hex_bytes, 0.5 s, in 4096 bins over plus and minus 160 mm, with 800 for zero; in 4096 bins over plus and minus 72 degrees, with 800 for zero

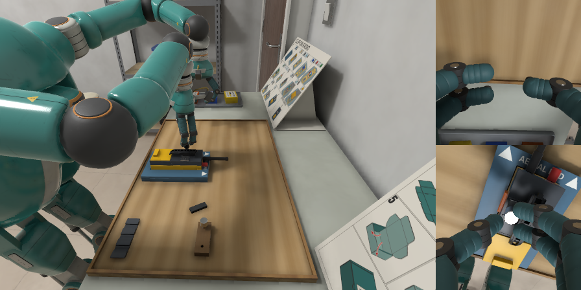R -95 334 561, 0 100 0, 39 0 -92, 9, tips 0 -14 145, 12 13 146, -12 12 146. L -63 314 778, 0 100 0, -100 0 3, 25, tips 0 21 129, 12 -20 131, -12 -20 130. Base. Camera 430, -1 54 84, 100 2 0

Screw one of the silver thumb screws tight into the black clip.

7E280C7F47FF7FD191DFA8007D580B80080D80780081980C800800800800800800CCE800800800800800800800800800800800800
